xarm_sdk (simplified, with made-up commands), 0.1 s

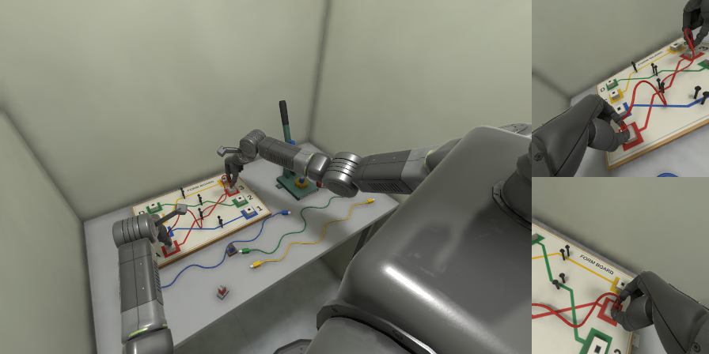R 661 -169 64, -7 22 -97, 98 -17 -11, 2, tips 16 34 124, 17 57 125, 7 45 63, -10 43 56, -22 42 51. L 574 135 63, -1 -20 -98, -99 16 -2, 1, tips 17 -36 125, 16 -59 125, 7 -45 62, -11 -43 56, -22 -42 51. Base. Camera 45 233 674, 56 -53 -63, -68 -73 1
right.set_servo_cartesian([661.5, -168.6, 63.7, -173.7, -11.7, 78.7])
right.set_gripper_position(18)
right.move_thumb(16.1, 34.1, 124.0)
right.move_index(17.0, 57.0, 125.5)
right.move_middle(6.8, 45.4, 62.8)
right.move_ring(-10.1, 43.0, 55.9)
right.move_little(-22.0, 42.0, 51.2)
left.set_servo_cartesian([573.5, 134.7, 62.6, -179.0, -11.4, -99.2])
left.set_gripper_position(8)
left.move_thumb(16.9, -36.0, 124.7)
left.move_index(15.8, -58.7, 125.2)
left.move_middle(6.7, -45.1, 62.5)
left.move_ring(-10.6, -43.3, 55.5)
left.move_little(-22.3, -42.0, 51.1)
base.move(0.0, 0.0, 0.0)

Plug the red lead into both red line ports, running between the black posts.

right.set_servo_cartesian([660.0, -170.9, 59.6, -174.3, -5.4, 77.3])
right.set_gripper_position(0)
right.move_thumb(15.9, 46.1, 120.7)
right.move_index(18.0, 45.4, 120.9)
right.move_middle(6.8, 45.3, 62.9)
right.move_ring(-10.2, 43.1, 55.4)
right.move_little(-21.6, 41.5, 51.8)
left.set_servo_cartesian([572.6, 137.9, 57.6, -178.7, -5.2, -97.3])
left.set_gripper_position(5)
left.move_thumb(15.0, -49.2, 120.6)
left.move_index(17.9, -45.9, 120.8)
left.move_middle(6.6, -45.2, 62.4)
left.move_ring(-10.3, -42.7, 55.6)
left.move_little(-21.9, -42.0, 51.2)
base.move(0.0, 0.1, 0.0)
